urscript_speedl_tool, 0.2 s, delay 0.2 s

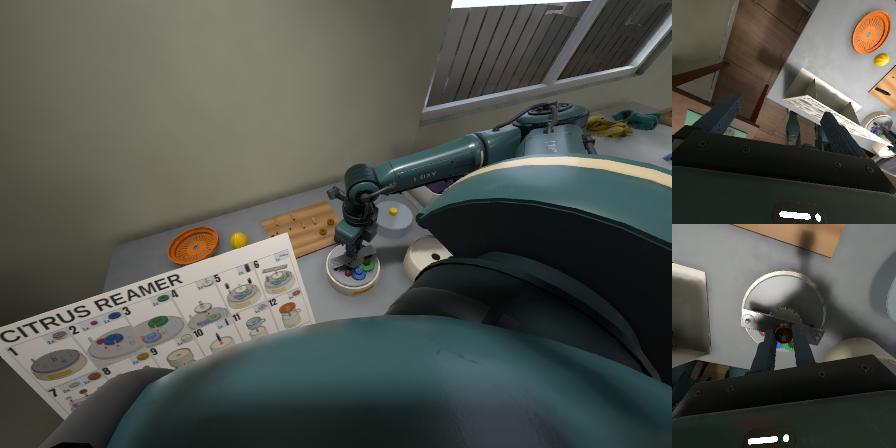R 47 473 338, -1 100 1, 60 0 80, 23. L -552 131 65, 0 100 0, 74 0 67, 110. Base. Head -42 48. Camera 1383, 0 74 67, 100 0 0

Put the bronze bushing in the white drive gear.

speedl(in_tool([-0.001, -0.001, 0.020, 0.00, 0.00, 0.00]), a=5) # right
rq_move(255) # right
speedl(in_tool([0.000, 0.000, 0.000, 0.00, 0.00, 0.00]), a=5) # left
rq_move(0) # left
set_base([0.000, 0.000, 0.00])
set_head([0.00, 0.00])
